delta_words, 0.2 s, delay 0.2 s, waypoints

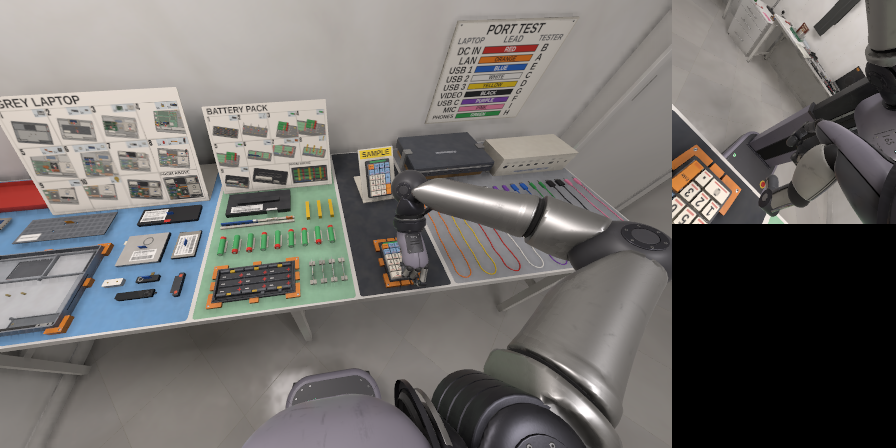R 173 485 240, 0 100 0, 15 0 -99, 30, tips 13 10 91, 13 69 91, 6 37 62, -9 34 55. Base. Head -8 52. Camera 617, 0 79 61, 100 0 0

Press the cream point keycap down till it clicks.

R up 2 near 2 tipaway 0 open 1t500501501i500500500m500500500r500500500 B500501500
